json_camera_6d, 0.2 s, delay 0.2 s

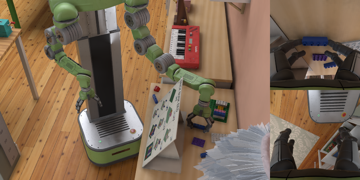R -290 104 2052, 2 73 68, 93 -26 25, 126, tips 18 -74 147, 18 74 147, -18 74 147, -18 -74 147. L 347 210 1781, -9 89 46, 93 25 -29, 60, tips 18 38 137, 18 -38 137, -18 -35 136, -18 37 138. Base. Camera 2109, -2 -73 -68
{"right": {"position": [-0.290, 0.104, 2.052], "rotation": [-0.359, -0.628, 0.691, 0.933, -0.257, 0.251], "gripper": 0.126, "thumb": [0.018, -0.074, 0.147], "index": [0.018, 0.074, 0.147], "middle": [-0.018, 0.074, 0.147], "ring": [-0.018, -0.074, 0.147]}, "left": {"position": [0.347, 0.210, 1.781], "rotation": [0.369, -0.395, 0.842, 0.925, 0.245, -0.290], "gripper": 0.060, "thumb": [0.018, 0.038, 0.137], "index": [0.018, -0.038, 0.137], "middle": [-0.018, -0.035, 0.136], "ring": [-0.018, 0.037, 0.138]}, "base": [0.000, 0.000, 0.000]}

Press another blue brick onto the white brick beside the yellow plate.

{"right": {"position": [-0.290, 0.104, 2.052], "rotation": [-0.358, -0.628, 0.691, 0.933, -0.257, 0.251], "gripper": 0.126, "thumb": [0.018, -0.074, 0.147], "index": [0.018, 0.074, 0.147], "middle": [-0.018, 0.074, 0.147], "ring": [-0.018, -0.074, 0.147]}, "left": {"position": [0.347, 0.210, 1.781], "rotation": [0.368, -0.395, 0.842, 0.925, 0.244, -0.290], "gripper": 0.045, "thumb": [0.018, 0.034, 0.140], "index": [0.018, -0.029, 0.137], "middle": [-0.018, -0.030, 0.137], "ring": [-0.018, 0.030, 0.138]}, "base": [0.000, 0.000, 0.000]}
